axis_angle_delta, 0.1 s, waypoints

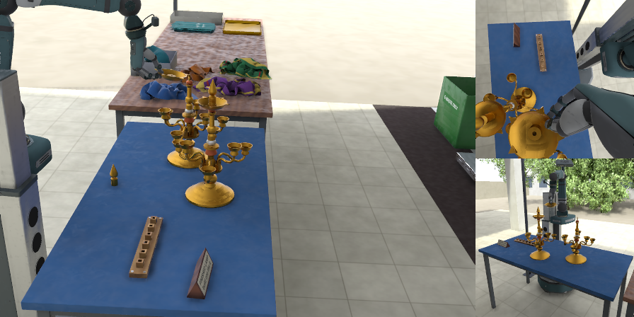R 254 -435 446, 49 -58 -65, -50 43 -75, 0, tips 15 40 124, 21 54 124, 4 52 125. Base. Camera -1385 -850 931, 90 8 -42, 11 -99 4

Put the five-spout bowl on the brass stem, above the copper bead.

position: 5.9 1.6 0.0; rotation: -0.39 -0.50 0.77 1.8; thumb: 0.0 1.3 -0.5; index: -0.1 -0.7 -0.3; middle: 0.0 -0.5 -0.2
base: 0.0 0.0 0.0
